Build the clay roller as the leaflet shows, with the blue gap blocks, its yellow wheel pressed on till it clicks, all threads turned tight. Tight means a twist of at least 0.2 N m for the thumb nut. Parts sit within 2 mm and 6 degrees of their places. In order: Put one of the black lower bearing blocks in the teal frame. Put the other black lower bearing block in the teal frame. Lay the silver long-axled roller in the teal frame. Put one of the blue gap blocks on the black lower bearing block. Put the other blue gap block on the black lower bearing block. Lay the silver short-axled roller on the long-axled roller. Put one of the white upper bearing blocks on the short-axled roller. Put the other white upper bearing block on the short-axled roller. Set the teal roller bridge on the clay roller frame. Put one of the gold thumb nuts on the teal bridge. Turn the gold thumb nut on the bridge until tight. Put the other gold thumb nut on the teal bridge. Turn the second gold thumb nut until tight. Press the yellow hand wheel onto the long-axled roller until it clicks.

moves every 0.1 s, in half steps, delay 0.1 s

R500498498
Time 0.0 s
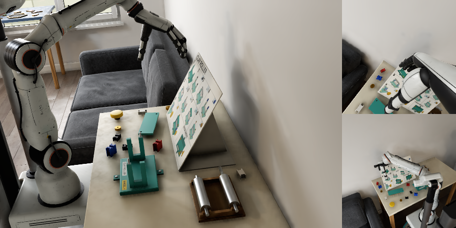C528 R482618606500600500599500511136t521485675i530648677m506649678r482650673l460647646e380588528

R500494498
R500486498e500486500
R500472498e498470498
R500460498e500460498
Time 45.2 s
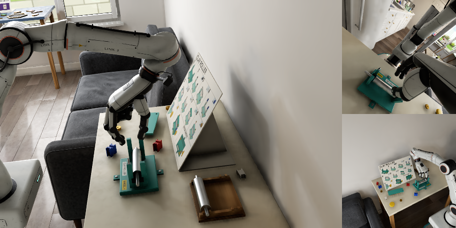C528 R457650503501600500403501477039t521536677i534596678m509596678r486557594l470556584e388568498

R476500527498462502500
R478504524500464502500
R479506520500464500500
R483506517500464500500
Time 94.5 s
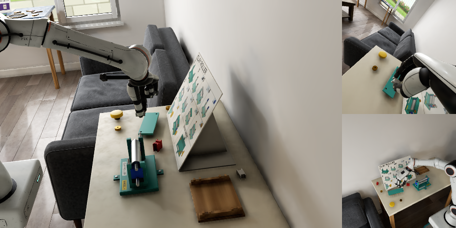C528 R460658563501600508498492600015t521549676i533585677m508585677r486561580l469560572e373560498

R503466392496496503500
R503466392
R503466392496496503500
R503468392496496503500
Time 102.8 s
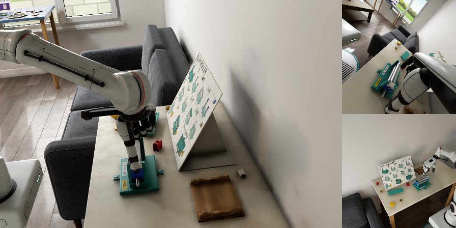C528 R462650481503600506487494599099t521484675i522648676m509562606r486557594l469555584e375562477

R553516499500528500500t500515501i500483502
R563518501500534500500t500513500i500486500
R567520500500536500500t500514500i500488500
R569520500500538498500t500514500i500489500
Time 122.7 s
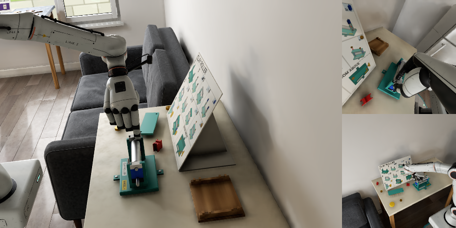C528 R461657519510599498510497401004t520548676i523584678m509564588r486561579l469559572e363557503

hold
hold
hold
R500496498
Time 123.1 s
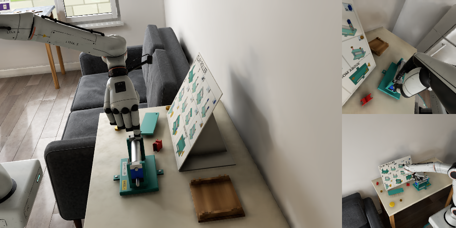C528 R461657519510599498510497401004t520548676i523584678m509564588r486561579l469559572e363557503

R500494498
R500494498500500502500
R500496498499500504500
R500498498
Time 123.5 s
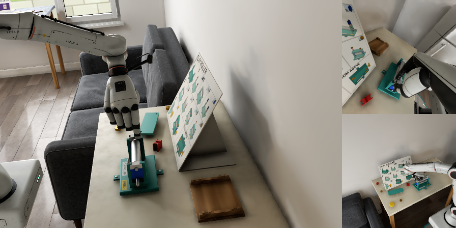C528 R461656519510600498510497401004t520548676i523584678m509564588r486561579l469559572e363558503

R502496500500500502500
R502496498500498502500
R500496498499498504500
R500496498499500504500
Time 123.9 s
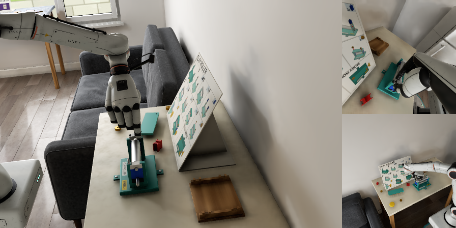C528 R461656519507600498511497401004t519549676i523584678m509564588r486561579l469559572e364558503

hold
R500498500500500502500
R500500500498500502500
R500504498498500502500
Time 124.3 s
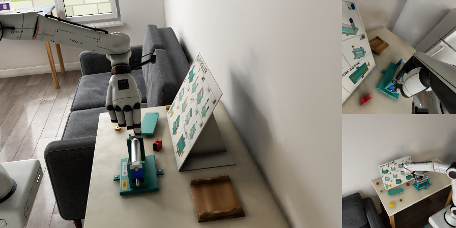C528 R461656519505600497511497401004t519549676i523584678m509564588r486561579l469559572e365558504

R498508498
R498506498
R498506498
R500504498
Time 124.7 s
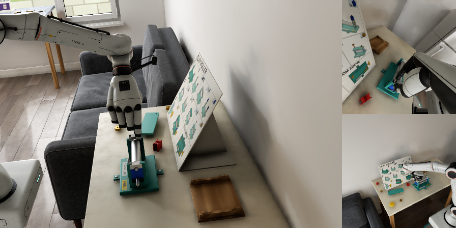C528 R461657519504600496511496401004t519549676i523584678m509564588r486561579l469559572e366559505

hold
R498498498
hold
hold
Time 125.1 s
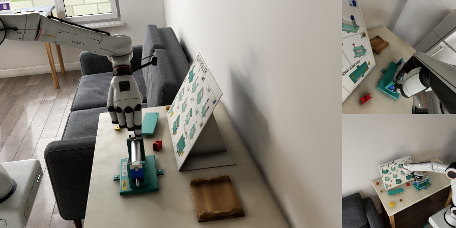C528 R461657519504600496511496401004t519549676i523584678m509564588r486561579l469559572e367559505

hold
hold
hold
Rt500506499i500496499
Rt500501500i500499500
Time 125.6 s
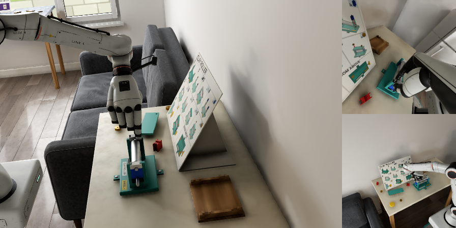C528 R461657519504600496511496401004t519549676i523584678m509564588r486561579l469559572e366559505

Rt500499500i500501500
Rt500499500i500502500
Rt501498500i500502500
Rt501497500i500503500
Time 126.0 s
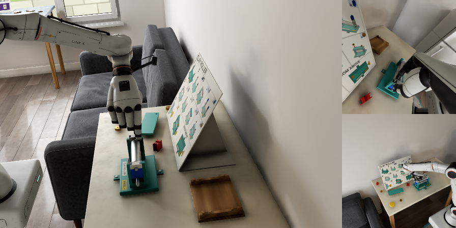C528 R461657519504600496511496401007t519546677i523586678m509564588r486561579l469559572e366559505

Rt501494500i499507500m500498506r500498505l501498504
Rt501495500i498509500m500500507l500498505
Ri498508500m499498511r500496506l501497505
Rt501499500i498504500m499500506r500498507l501499506
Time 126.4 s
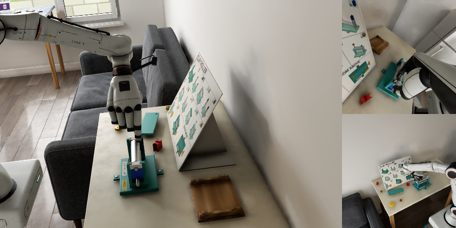C528 R461657519504600496511496401016t520541677i522594678m509563595r486559584l469557576e366559505

Rt501500500i499501500m499501505r500499506l501499505
Ri499499500m500500503r500501505l500500505
Ri500498500m500500503r500500503
Ri500497500m500500503r500500503l500500502
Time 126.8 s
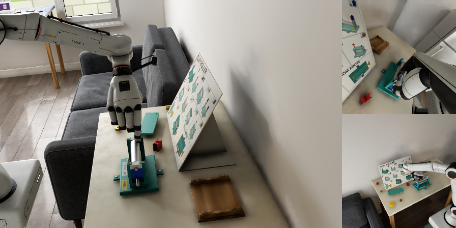C528 R461657519504600496511496401018t521540677i521596678m509562601r486557592l469555583e366559505

Rm500500503l501500501
Ri500497500m500500503
Ri500497500
hold
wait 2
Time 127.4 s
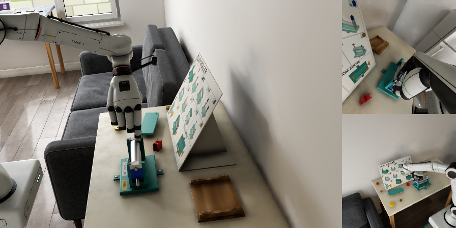C528 R461657519504600496511496401016t521540677i522593678m509562605r486557594l470555584e366559505

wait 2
Ri499499500
Ri500499500
Rm499500501
hold
Ri500500499m499500500
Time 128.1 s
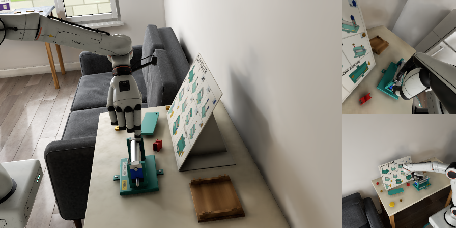C528 R461657519504600496511496401016t521540677i522593678m509562605r486557594l470555584e366559505

hold
Ri500501500
Ri500501501
Ri501501501m499500500
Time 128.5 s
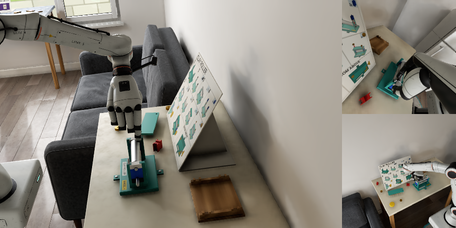C528 R461657519504600496511496401015t521540677i522592677m508562605r486557594l470555584e366559505

hold
R499492496m499500500
R499474496m499500500
R498462498m499500500
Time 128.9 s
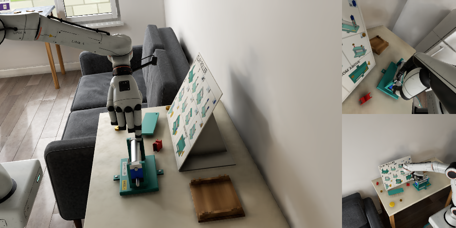C528 R461657519504600496511496401016t521540677i523592678m507562606r486557594l470555584e366559505

R498466498i501500500m499500500
R500476498m499500500
Ri501500500m499500500
Ri501500500m499500500
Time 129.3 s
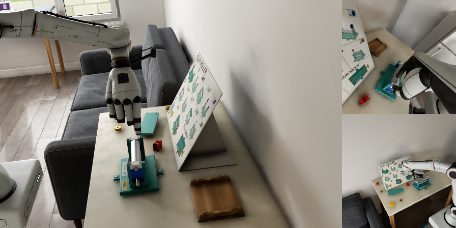C528 R461650519504600496511496401015t521540677i525592678m506562606r486557594l470555584e364558504

R498500498m499500500
Rm499500500
Rt500499500i500502500
Rt500488502i502515503m498500512
Rt500469503i504533503m498513542
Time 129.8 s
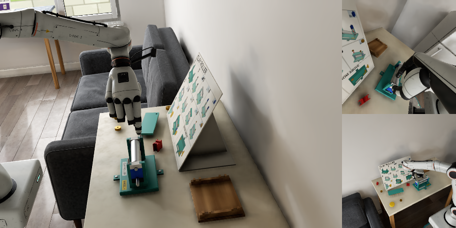C528 R461650519504600496511496401017t521540677i526593679m505562606r486557594l470555584e364558504

Rt500455500i508542500m499553565
Rt501463497i509535497m498575553
Rt501475495i506520497m498563524
Ri501511497m503536503
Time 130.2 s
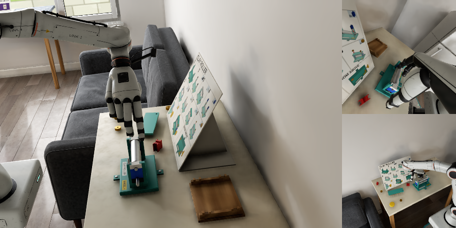C528 R461650519504600496511496401119t521493677i536642679m503625677r486557594l470555584e364558504

Rm504516500
hold
Ri499503499m503502500
Ri499503499
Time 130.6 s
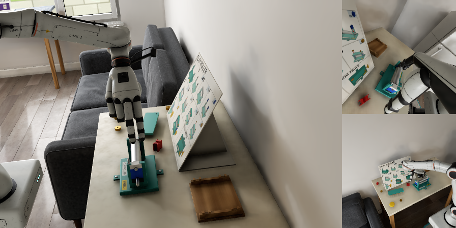C528 R461650519504600496511496401136t522484675i535646678m507649678r486557594l470555584e364558504

hold
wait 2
Ri499501499m501500500
hold
hold
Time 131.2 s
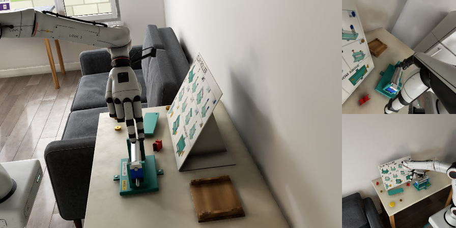C528 R461650519504600496511496401136t522484675i534645678m509649678r486557594l470555584e364558504

hold
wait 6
R500496510502490500500t500509502i501501499m500496500
R500494524502480500500t500515502i501495499m500490500
R498490535500472500500t500516501i501494499m500488500
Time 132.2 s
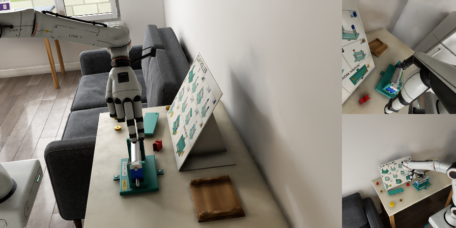C528 R461650520504600497514496401136t522486676i533641679m509648678r486557594l470555584e364558503

R499490541500468500500t499511500i500495498m500488500
R500490543502466502500t499510499i500493499m500488500
R500492545502464502500t500512500i500489500m500488500
R500496547502464500500t500512500i500488500m500488500
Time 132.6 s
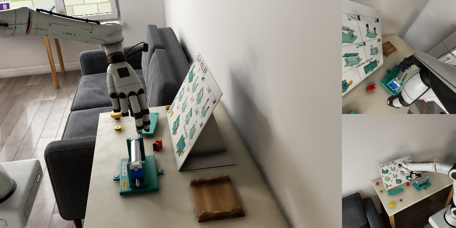C528 R461648529503600498536497407106t521505677i534632678m509632678r486557594l470555584e360557503

R499502551502464500500t500510500i500488500m500488500
R498510555502464502500t500502500i500490500m500490500
R498516557502464502500t500502500i500495500m500495500
R499520559502464500500t500499500i500500499m500499500
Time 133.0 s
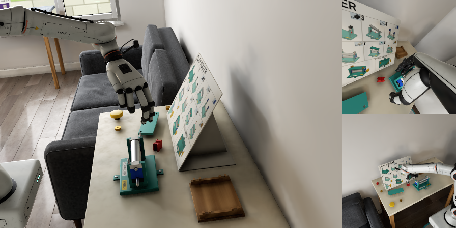C528 R462649541502600499560497420078t521517677i534617678m509616678r486557594l470555584e358556503

R499522559502466500500t500505500i500499500m500498500r500500498l500500499
R499522561502464500500t500499500i500499500m501500500r499500500l500500501
R499522559502464502500t500504500i500497500m500497500r500500499l500500499
R499522559504464501500t500501500i500499500m500499500r500500501l500500501
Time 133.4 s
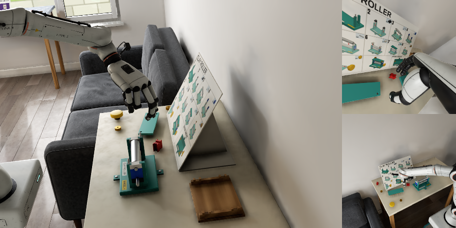C528 R462654555502600499580498440074t521519677i534615678m509614678r486557593l470555584e358557506

R499524561504464499500t500501500m499500500
R501532561502464500500m500501500
R503542562502466502500
R507548560502468502500
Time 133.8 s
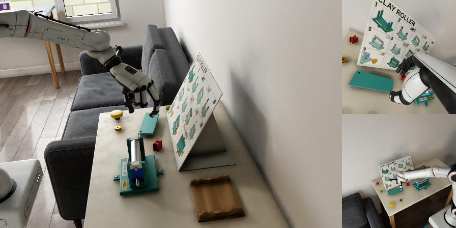C528 R461660568501600499593499464072t521520677i534614678m509613678r486557594l469555585e360558509

R508548555502470500500
R507536539504476499500
R504522524504484499500
R502510512
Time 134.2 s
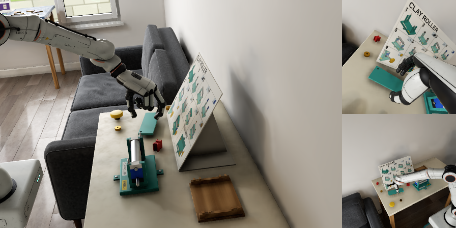C528 R463670581500600499599500485073t521520677i534614678m509613678r486557594l469555585e364561514

R499504506504498499500
hold
hold
hold
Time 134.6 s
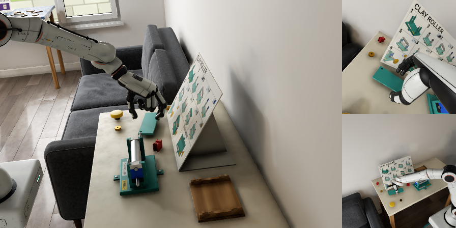C528 R463672583500600500599500489073t521520677i534614678m509613678r486557594l469555585e365561515

R506510497500498498500
R511524496
R508530497
R502526498
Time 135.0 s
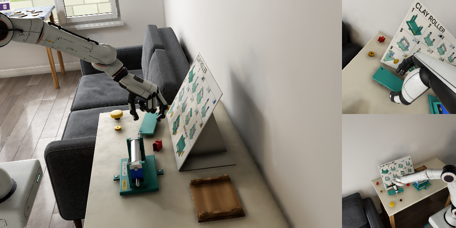C528 R465674582500600500599500490073t521520677i534614678m509613678r486557594l469555585e366562516

R500520498
R499516496
R500510498
R498502498
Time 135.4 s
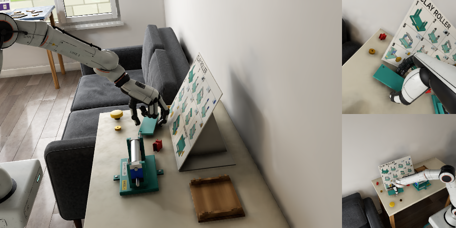C528 R465680582500600500599500490073t521520677i534614678m509613678r486557594l469555585e368563518

R498496498500500500500
hold
hold
Rt500503500i500497500m500497500
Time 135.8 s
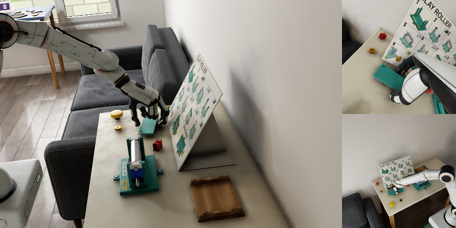C528 R465680582500600500599500490073t521520677i534614678m509613678r486557594l469555585e368563518

Rt500508500i500492500m500492500
Rt500512500i500488500m500488500
Rt500503500i500499500m500499500r500500499l501500499
Rt501509499i499496500m500497499r500500497l501500497
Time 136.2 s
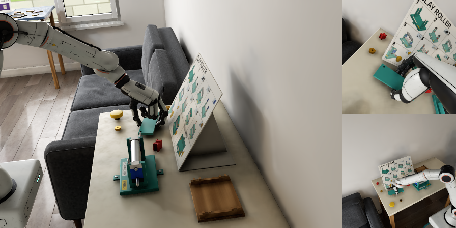C528 R465680582500600500599500490055t521528677i534605678m509605678r486557594l469555585e368563518

Rt501517497i499493499m500493498r500500496l501500496
Rt501522495i499489498m500490497r500500496l501501496
Rt501520496r500500496l501501496
R500498498t501522495i499488498m499488497r500500496l501501496
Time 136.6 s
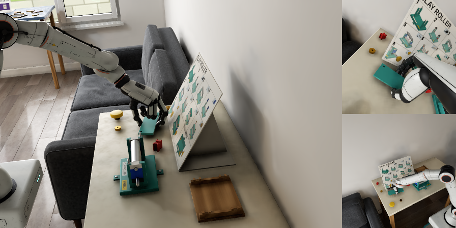C528 R465680582500600500599500490053t521531676i533605678m509605677r486557589l470556580e368563518

Rr500501496l500501497
Rr500501496l500501497
R498494498r500501496l500501497
R498478498
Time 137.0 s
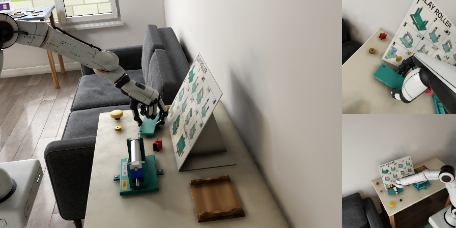C528 R465680582500600500599500490052t521530676i533604678m509604677r486558584l470558576e368563518

R499458496r499501497l500501497
R499442486
R499436470r499502498l500501498
R498438445500498500500
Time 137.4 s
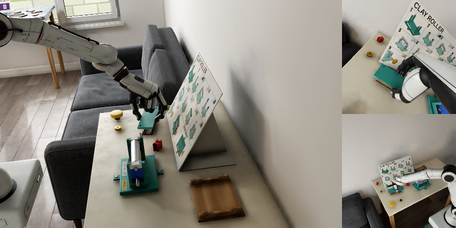C528 R465671580501600500599499490052t521530676i533604678m509604677r486558581l469559573e366561515

R497442425500496500500
R497444415500496502500r500502499
R497446415500496502500
R496448413498496500500
